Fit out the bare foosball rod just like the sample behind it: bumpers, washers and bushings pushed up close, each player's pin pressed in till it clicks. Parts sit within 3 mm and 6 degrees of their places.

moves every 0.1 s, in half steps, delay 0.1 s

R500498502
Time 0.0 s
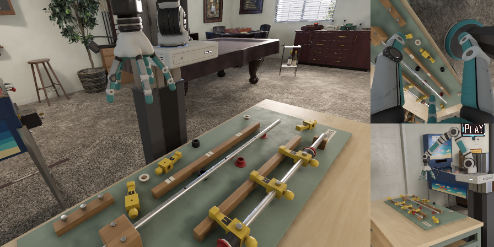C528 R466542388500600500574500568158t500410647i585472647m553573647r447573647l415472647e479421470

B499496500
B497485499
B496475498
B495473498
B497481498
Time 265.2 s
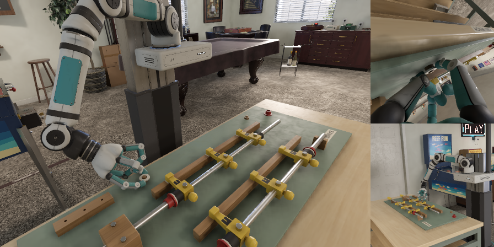C528 R462603367578562504562422502039t500528599i523493648m516522609r484522608l478493649e439484421

Ri493500500l506501500
Rl508500499
Ri492499499l509500498
R502500502i491500498
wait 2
R504496502
R504490502
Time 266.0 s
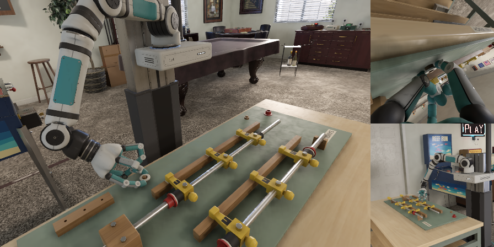C528 R462603367578562504562422502039t500528599i521494652m516522609r484522608l479494651e439484421

R504480504
R508474504502498500500
R518468509504494502500
R527468513508492506500
R539470520514488509500
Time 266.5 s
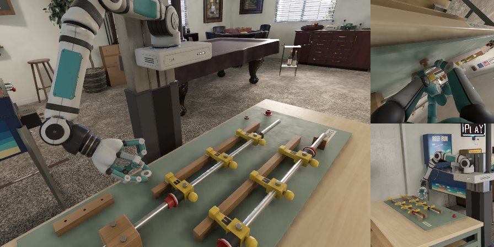C528 R464598368578563506562422502039t500528600i521492652m516522609r484522608l479493652e441479422

R551474526518482511500
R561478531519478515500
R568480537521478519500
R574482537519478521500
R576482538519476523500
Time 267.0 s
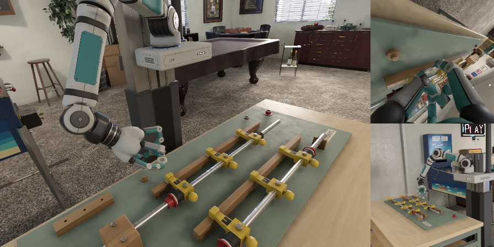C528 R477592375567569528572430501039t500528599i521492652m516522609r484522608l479493652e453470421

R576482540517476525500
R576482540515478527500
R576482540513478527500
R576482542511478529500
R578482542507478530500
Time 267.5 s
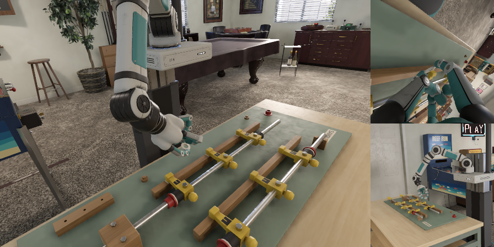C528 R497588386542576550585448508039t500528599i521492652m516522609r484522608l479493652e473463421

R580484544505478530500
R580486542503478530500
R580490544499480530500
R580492544495480530500
R580496544493480530500
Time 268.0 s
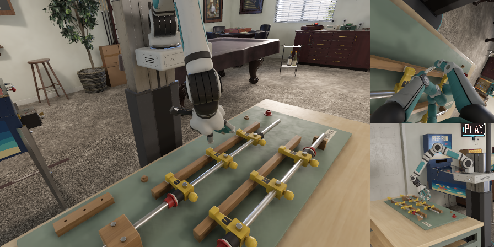C528 R517585397508582557593473525039t500528600i521492652m516522609r484522608l479493652e495457426

R580498544491480528500
R580500546489480528500
R580500546485480527500
R582502546481480525500
R582502546479480523500
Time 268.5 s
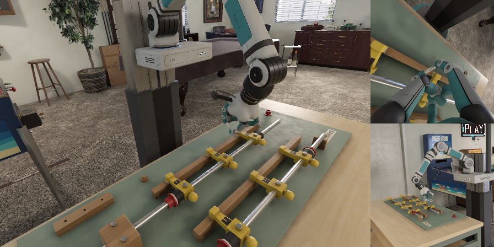C528 R538585408475585547590502543039t500528599i521492652m516522609r484522608l479493652e516456436

R580502546477480521500
R578502548475480519500
R578504548473480515500
R578504546473480513500
R576504546471482511500
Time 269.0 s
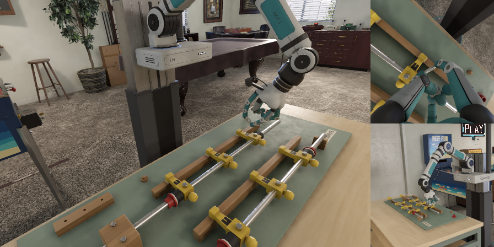C528 R559586420452585521578530556039t500528600i521492652m516522609r484522608l479493652e535458451

R576504546470482507500
R576506547470480505500
R576508546468480501500
R572512545468480499500
R568516543470480497500
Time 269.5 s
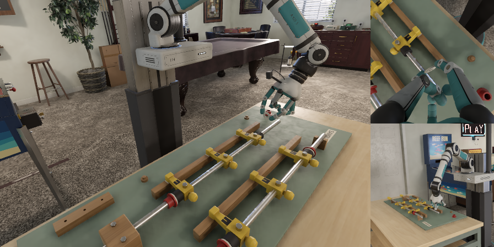C528 R580588431446583488565550557039t500528599i521492652m516522609r484522608l479493652e548463468

R562522539474482495500
R549528528478486493500
R533530520482488495500
R518528511488492495500
R508522504494496498500
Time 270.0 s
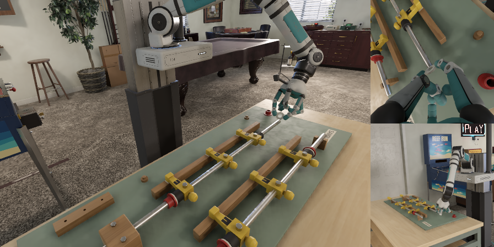C528 R596595440452579462559561553039t500528600i521492652m516522609r484522608l479493652e556472480

R498516500
R496508498500498498500
hold
hold
hold
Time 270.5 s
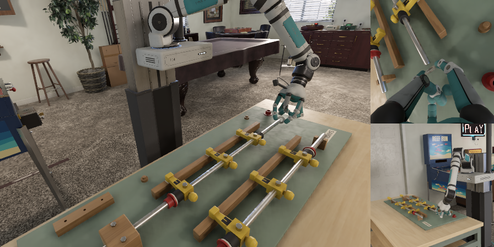C528 R597599440454579459558562553039t500528599i521493652m516522609r484522608l479493652e557475481

hold
hold
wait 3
R496498500
R494498498
R494498498
